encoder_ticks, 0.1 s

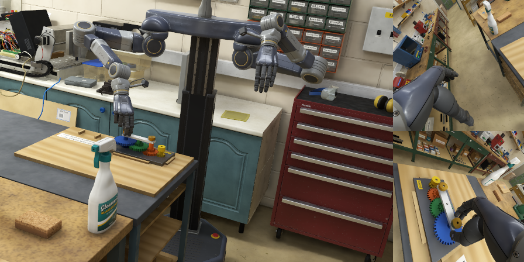R joints 70 92 -112 117 62 -36 30, 431 -207 98, 0 -1 -100, 87 50 -1, 34, tips 15 23 125, 23 73 126, 7 71 125, -10 40 65, -21 39 59. L joints 66 94 -50 108 81 -99 38, 448 276 360, 0 0 -100, -100 0 0, 96, tips 15 12 123, 21 -106 124, 4 -106 125, -13 -107 122, -28 -104 102. Torso joints 649. Base. Camera 2034 261 724, -93 -11 -34, -16 98 11
2847,3091,779,3381,2756,1633,2387,34,15,23,125,23,73,126,7,71,125,-10,40,65,-21,39,59,2800,3112,1483,3280,2972,919,2485,96,15,12,123,21,-106,124,4,-106,125,-13,-107,122,-28,-104,102,649,0,0,2048

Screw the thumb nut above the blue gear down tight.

2836,3145,750,3332,3017,1725,2065,33,15,24,125,24,71,126,7,70,125,-10,40,66,-21,39,59,2802,3112,1485,3282,2974,918,2486,96,15,12,123,21,-106,124,4,-106,125,-13,-107,122,-28,-104,102,649,0,0,2048
